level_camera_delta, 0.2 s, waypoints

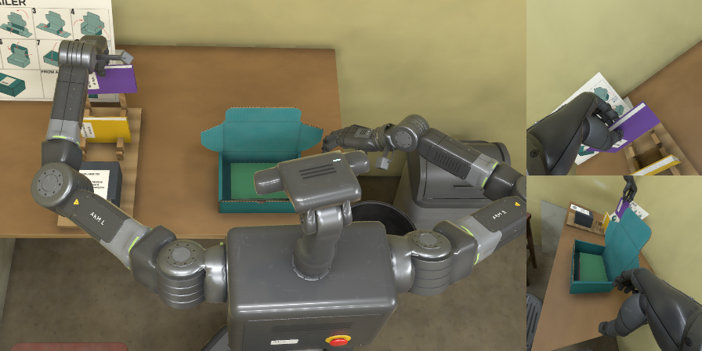R 272 1468 866, -18 98 -10, -85 -10 51, 72, tips 15 3 125, 21 90 126, 4 90 126, -13 91 122, -27 91 109. L -329 1364 1060, -1 100 7, 2 7 -100, 8, tips 16 -33 124, 21 -56 126, 4 -57 125, -12 -56 122, -27 -54 110. Base. Camera 2420, 5 87 49, 100 -5 0

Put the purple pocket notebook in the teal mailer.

R500500499500500500500t500500500i500500500m500500500r500500500l500501499 L537499452503500499492t500484495i499512496m500503499r500502499l500500500 B500500500
